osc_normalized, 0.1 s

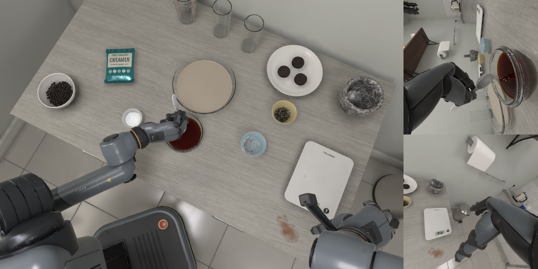R 618 3 406, 0 0 -100, 100 0 0, 96, tips 17 -13 122, 29 106 123, 6 107 125, -18 107 121. L 373 409 129, 54 66 -52, -83 52 -20, 0, tips 17 -40 123, 24 -56 124, 6 -54 123, -14 -43 57. Camera 364 108 1053, 6 23 -97, 95 -32 -1

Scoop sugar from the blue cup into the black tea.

[0.000, 0.000, 0.000, 0.000, 0.000, 0.000, -1.00, 0.000, 0.000, 0.000, 0.000, 0.000, 0.000, 0.000, 0.000, 0.000, 0.000, 0.000, 0.000, -0.003, 0.003, -0.001, -0.010, -0.015, 0.006, 1.00, 0.000, 0.000, 0.000, 0.000, 0.006, 0.000, 0.000, 0.000, 0.000, 0.000, 0.000, 0.000]
